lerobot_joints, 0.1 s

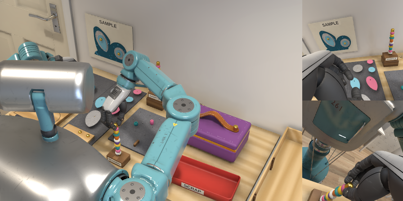R joints 106 -2 -87 64 129 -96 -90, 429 60 175, 1 -1 -100, -94 35 -1, 7, tips 15 37 124, 24 59 125, 7 58 125. L joints 49 60 -12 127 62 -86 72, 512 281 220, 18 -47 -87, -94 -35 0, 10, tips 18 -29 106, 18 -65 108, 6 -44 74. Torso joints 226. Base. Camera -341 -551 1026, 68 41 -61, 52 -85 0
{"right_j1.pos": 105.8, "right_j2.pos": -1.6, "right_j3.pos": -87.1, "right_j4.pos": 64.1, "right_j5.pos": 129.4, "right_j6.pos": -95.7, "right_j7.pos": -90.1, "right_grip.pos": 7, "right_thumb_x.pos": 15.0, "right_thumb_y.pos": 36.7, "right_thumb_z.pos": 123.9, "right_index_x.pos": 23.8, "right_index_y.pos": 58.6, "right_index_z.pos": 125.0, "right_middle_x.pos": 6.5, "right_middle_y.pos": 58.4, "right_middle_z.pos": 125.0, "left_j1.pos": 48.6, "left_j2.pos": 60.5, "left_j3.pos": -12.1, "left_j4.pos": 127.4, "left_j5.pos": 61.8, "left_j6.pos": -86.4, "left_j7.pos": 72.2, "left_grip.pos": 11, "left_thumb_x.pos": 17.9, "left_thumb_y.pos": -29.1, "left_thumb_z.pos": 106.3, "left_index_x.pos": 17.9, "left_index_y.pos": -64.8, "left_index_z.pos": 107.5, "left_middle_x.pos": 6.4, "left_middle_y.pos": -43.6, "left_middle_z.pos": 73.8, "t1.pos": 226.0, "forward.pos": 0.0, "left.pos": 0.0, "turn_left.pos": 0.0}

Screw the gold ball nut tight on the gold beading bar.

{"right_j1.pos": 107.0, "right_j2.pos": 9.6, "right_j3.pos": -89.2, "right_j4.pos": 80.5, "right_j5.pos": 128.1, "right_j6.pos": -75.1, "right_j7.pos": -64.5, "right_grip.pos": 0, "right_thumb_x.pos": 15.8, "right_thumb_y.pos": 43.9, "right_thumb_z.pos": 121.3, "right_index_x.pos": 23.1, "right_index_y.pos": 55.0, "right_index_z.pos": 124.4, "right_middle_x.pos": 6.5, "right_middle_y.pos": 55.0, "right_middle_z.pos": 123.6, "left_j1.pos": 48.4, "left_j2.pos": 60.5, "left_j3.pos": -12.1, "left_j4.pos": 127.3, "left_j5.pos": 61.6, "left_j6.pos": -86.3, "left_j7.pos": 72.2, "left_grip.pos": 11, "left_thumb_x.pos": 17.8, "left_thumb_y.pos": -28.6, "left_thumb_z.pos": 106.7, "left_index_x.pos": 17.9, "left_index_y.pos": -64.8, "left_index_z.pos": 107.4, "left_middle_x.pos": 6.4, "left_middle_y.pos": -43.6, "left_middle_z.pos": 74.0, "t1.pos": 227.1, "forward.pos": 0.0, "left.pos": 0.0, "turn_left.pos": 0.0}
